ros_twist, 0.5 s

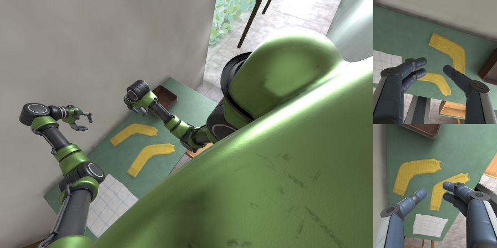R 558 -120 1156, 0 0 -100, -86 -52 0, 29, tips 0 -24 145, 12 22 146, -12 22 146. L 712 152 1156, 0 1 -100, 32 -95 -1, 30, tips 0 24 145, 12 -23 147, -12 -23 147. Base. Head -45 65. Camera 80 -45 1828, 30 -30 -91, -70 -71 0

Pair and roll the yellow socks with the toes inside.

right_twist: {linear: {x: 0.000, y: 0.002, z: 0.001}, angular: {x: 0.00, y: 0.00, z: 0.00}}
right_gripper: {position: 0.030}
right_thumb: {thumb_x: 0.000, thumb_y: 0.000, thumb_z: 0.000}
right_index: {index_x: 0.000, index_y: 0.000, index_z: 0.000}
right_middle: {middle_x: 0.000, middle_y: 0.000, middle_z: 0.000}
left_twist: {linear: {x: 0.000, y: 0.002, z: 0.000}, angular: {x: 0.00, y: 0.00, z: 0.00}}
left_gripper: {position: 0.030}
left_thumb: {thumb_x: 0.000, thumb_y: 0.000, thumb_z: 0.000}
left_index: {index_x: 0.000, index_y: 0.000, index_z: 0.000}
left_middle: {middle_x: 0.000, middle_y: 0.000, middle_z: 0.000}
cmd_vel: {linear: {x: 0.004, y: -0.004}, angular: {z: -0.042}}
head: {pan: 0.00, tilt: 0.00}
